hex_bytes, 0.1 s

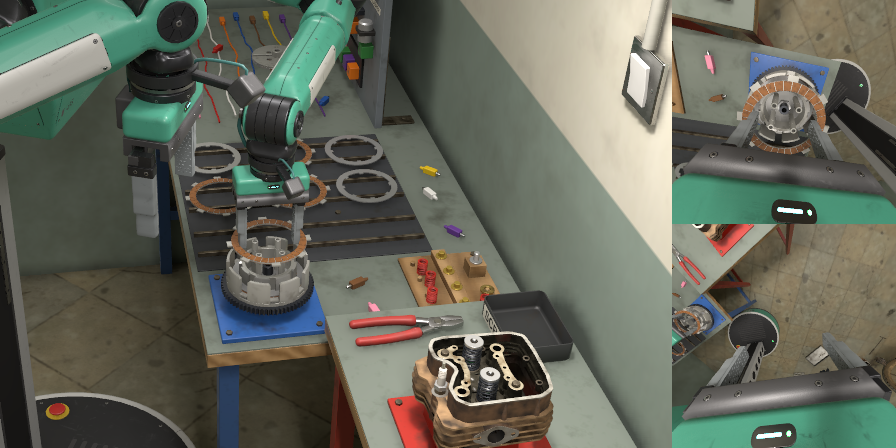R -141 636 978, 0 100 0, -20 0 -98, 110. L -50 1006 1434, 0 100 -1, -97 -1 -22, 73. Base. Camera 1138, 3 56 83, 100 -5 0

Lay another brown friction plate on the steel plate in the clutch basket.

8008008008008008000008057F883D8008008004F4800800800
